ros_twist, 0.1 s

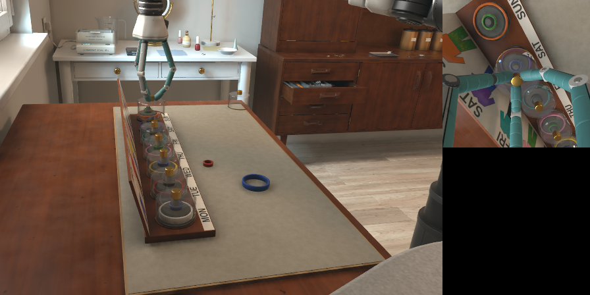R 592 -543 115, 0 0 -100, -20 98 0, 10, tips 0 -11 198, 11 6 198, -10 5 199. Base. Camera 1024 429 438, -52 -76 -40, -84 54 6

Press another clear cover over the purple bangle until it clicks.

twist: {linear: {x: 0.003, y: -0.002, z: -0.070}, angular: {x: 0.00, y: 0.00, z: 0.00}}
gripper: {position: 0.000}
thumb: {thumb_x: 0.000, thumb_y: 0.000, thumb_z: 0.000}
index: {index_x: 0.000, index_y: 0.000, index_z: 0.000}
middle: {middle_x: 0.000, middle_y: 0.000, middle_z: 0.000}
cmd_vel: {linear: {x: 0.000, y: 0.000}, angular: {z: 0.00}}
